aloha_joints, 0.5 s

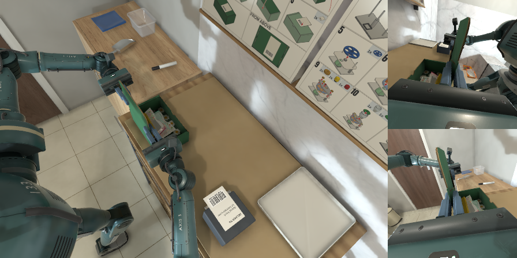R joints 61 12 -70 91 -56 33 -61, 405 200 179, -16 98 -7, 99 16 3, 6. L joints 56 94 -74 96 0 75 -109, 379 344 179, 20 -98 -8, -98 -20 -3, 7. Torso joints 357. Base. Camera 365 -211 815, 23 47 -85, 91 -41 2
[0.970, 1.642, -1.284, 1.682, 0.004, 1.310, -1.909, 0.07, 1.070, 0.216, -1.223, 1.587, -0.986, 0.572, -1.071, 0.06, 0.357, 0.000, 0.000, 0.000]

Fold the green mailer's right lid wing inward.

[0.971, 1.639, -1.283, 1.692, 0.001, 1.304, -1.915, 0.20, 1.071, 0.208, -1.225, 1.581, -0.985, 0.573, -1.070, 0.00, 0.357, 0.000, 0.000, 0.000]
